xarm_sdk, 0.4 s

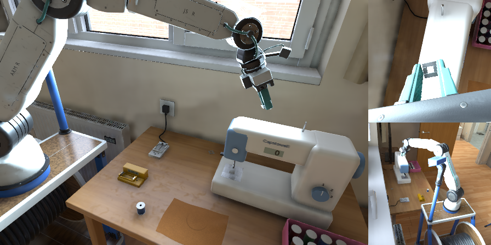R 927 345 355, 44 19 -88, 40 -92 0, 23. Camera 916 -306 611, -32 81 -49, 92 39 4
arm.set_servo_cartesian([927.2, 344.9, 354.6, 179.8, -28.5, 23.6])
arm.set_gripper_position(179)

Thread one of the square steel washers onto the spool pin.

arm.set_servo_cartesian([1019.3, 350.9, 365.7, 179.7, -29.0, 36.5])
arm.set_gripper_position(0)
